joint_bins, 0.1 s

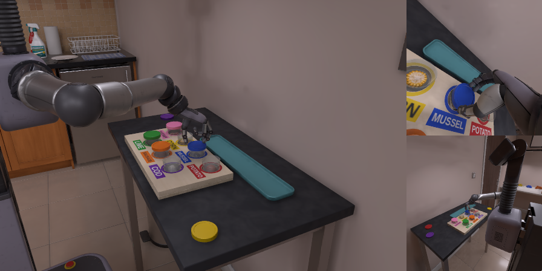R joints 139 85 36 122 56 68 -110, 462 -325 936, 0 0 -100, 90 -43 0, 42, tips 13 7 104, 20 63 105, 5 61 105, -8 34 55. Torso joints 756. Base. Camera -11 -1090 1336, 50 77 -40, 83 -55 -2

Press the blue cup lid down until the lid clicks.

128 128 128 128 128 128 128 116 128 123 128 128 128 128 128 128 128 128 128 128 128 128 128 128
